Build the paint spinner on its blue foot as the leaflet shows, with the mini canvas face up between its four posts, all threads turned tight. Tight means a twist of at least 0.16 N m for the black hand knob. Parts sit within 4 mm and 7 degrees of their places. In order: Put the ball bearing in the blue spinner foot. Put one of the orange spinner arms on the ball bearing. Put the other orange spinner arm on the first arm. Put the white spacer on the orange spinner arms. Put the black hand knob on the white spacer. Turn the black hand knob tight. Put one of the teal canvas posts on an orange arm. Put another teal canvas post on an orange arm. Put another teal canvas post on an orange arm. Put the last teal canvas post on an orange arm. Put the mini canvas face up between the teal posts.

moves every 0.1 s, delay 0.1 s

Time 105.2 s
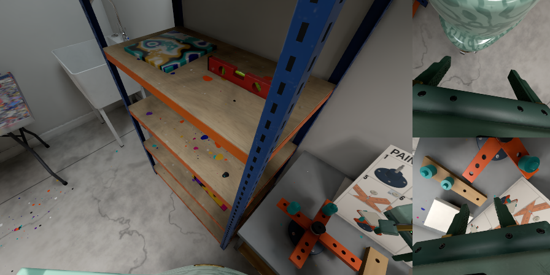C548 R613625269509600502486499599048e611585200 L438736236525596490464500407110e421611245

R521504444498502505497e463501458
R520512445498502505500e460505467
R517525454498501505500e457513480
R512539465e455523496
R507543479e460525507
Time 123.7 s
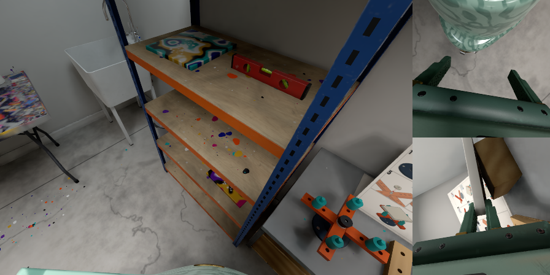C548 R654649238596514526482597516017e617575197 L438736236525596490464500407110e421611245

R498493501
R495481504
R489475509500495499500
R483477515500487497500
R478483520501478495500e510489507
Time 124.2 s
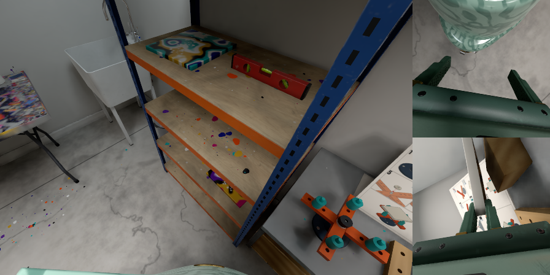C548 R651642241594514531481597515017e620571196 L438736236525596490464500407110e421611245

R476487522501473495500
R473490524500471494500
R469492525500470494500
R467492526500469494500
R465492526500469495500
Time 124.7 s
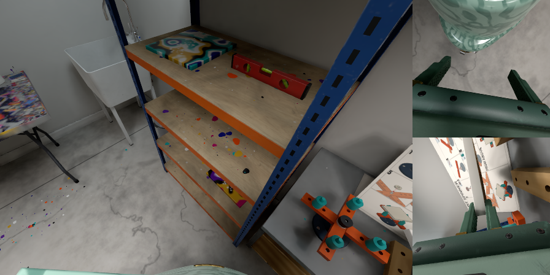C548 R637636252570506571485599507017e624566200 L438736236525596490464500407110e421611245

R465493525500470495500
R464493524501470495500
R465493523501469494500
R466494521500469494500
R469496518500470494500
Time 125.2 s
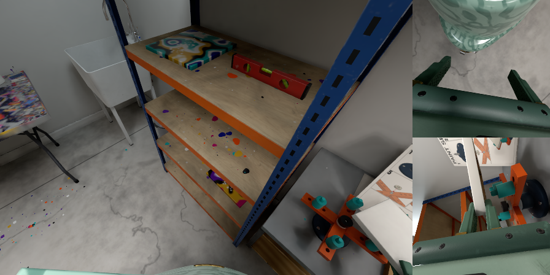C548 R619632265523500597493600501017e628563208 L438736236525596490464500407110e421611245

R473497515500470495500
R476500513500476496500
R480504512500487497500
R485505509500496499500
R492502505
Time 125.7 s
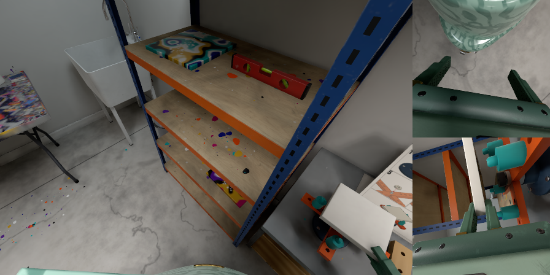C548 R607632272486500599500600500017e630561214 L438736236525596490464500407110e420611245

hold
hold
hold
R502502500501501499500
R504504501501502499500
R503508501
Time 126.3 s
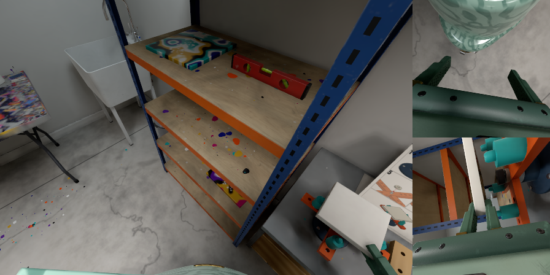C548 R605633273486500599500600500017e630562214 L438736236525596490464500407110e421611245

R501512500
R500515499
R500514499
R501510500
R501506499
